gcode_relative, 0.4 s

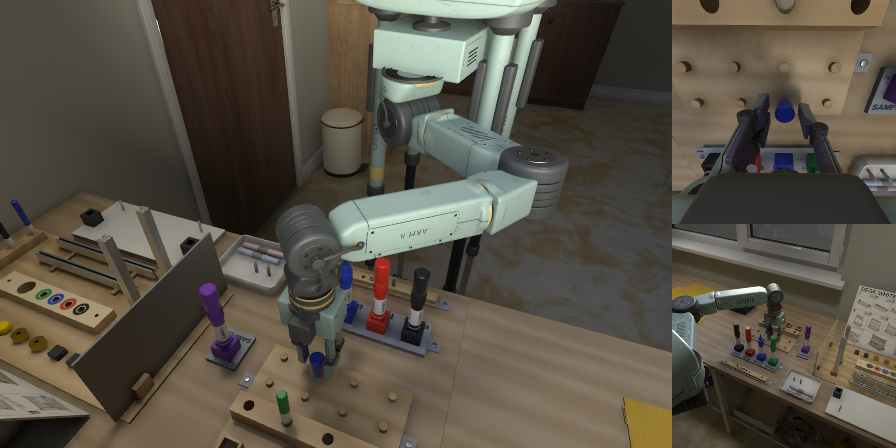R 738 112 791, 0 0 -100, 21 -98 0, 37. Base. Camera 1020 357 1355, -64 -46 -62, -57 82 -2

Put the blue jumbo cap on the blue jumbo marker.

G91 G1 X-0.2 Y-0.3 Z-15.9 A0.0 B0.0 C0.0 S0.7
